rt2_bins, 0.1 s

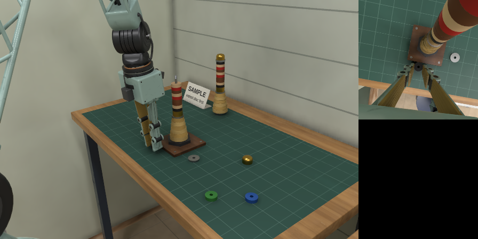R 333 -525 835, 1 -11 -99, -100 -5 0, 30. Camera -501 -74 1343, 75 -50 -42, -57 -82 -4

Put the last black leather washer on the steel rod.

0 128 127 144 128 128 133 228
